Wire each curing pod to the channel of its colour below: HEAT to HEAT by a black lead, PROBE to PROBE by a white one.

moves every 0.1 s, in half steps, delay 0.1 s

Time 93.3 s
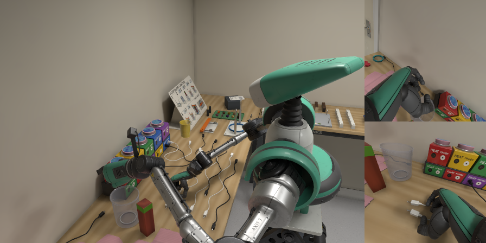C525 R487718505483589458408500538016t517526606i517568607m506544574r490540566l478540559e585664567 L440632449478546586593483533015t518474607i517432607m506457574r490460567l479461560e522628349

R502502501
hold
R500500500
hold
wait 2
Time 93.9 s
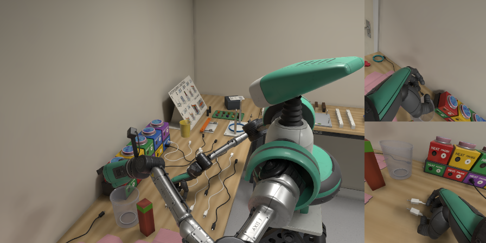C525 R487720505483589458408500538016t517526606i517568607m506544574r490540566l478540559e586664566 L440632449478546586593483533015t518474607i517432607m506457574r490460567l479461560e522628349

hold
hold
R498500499
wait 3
R501504494t500505500i500495500
R501510489
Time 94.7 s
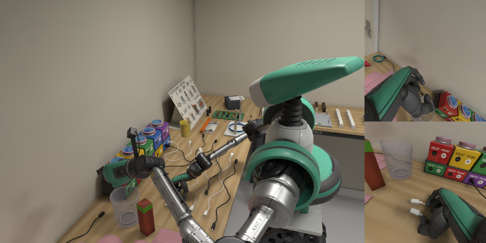C525 R486720505483589458408500538015t517526606i517568607m506544574r490540566l478540559e585664566 L440632449478546586593483533015t518474607i517432607m506457574r490460567l479461560e522628349

R500512491t501504500
R499510493500502500500i500498500
R500510496t500499499i500498499
R501510498t500503498i501494498m500500498r500500498l501500499
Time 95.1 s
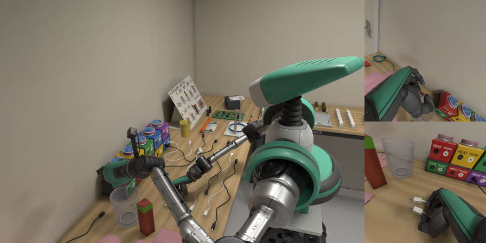C525 R486722503483589458408501539008t518530606i518563608m506544574r490540566l478540559e585666565 L440632449478546586593483533015t518474607i517432607m506457574r490460567l479461560e522628349

R501508498t500500501i500500501m500500501r500501500l501499500
R501506498t500504499i500497499m500500499r500500499l501500499
Rt500499501i500503501m500500501r500500501l500500501
hold
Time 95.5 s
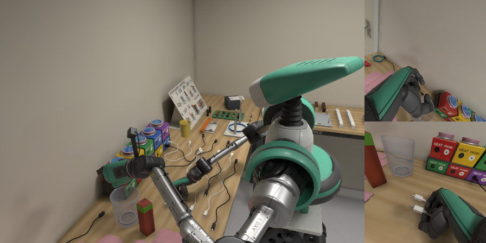C525 R486724503483589458408500539005t518532605i518561607m506544573r490540565l479539559e585667564 L440632449478546586593483533015t518474607i517432607m506457574r490460567l479461560e522628349

Rt500501501i500499501
Rt500503501i500496501
Rt500504501
Rt500504500i501495500
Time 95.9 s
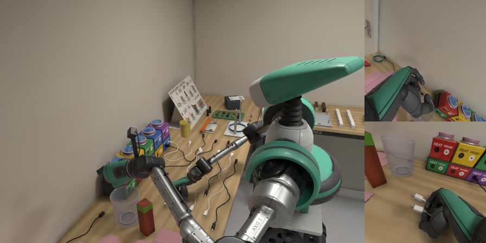C525 R487724503483589458408500539003t518534606i518560608m506544574r490540566l479539560e585667564 L440632449478546586593483533015t518474607i517432607m506457574r490460567l479461560e522628349

Ri501495500
Ri500495500
Rt500499500i500498499
Rt500505497i501493496m500500498r500500498l500500498
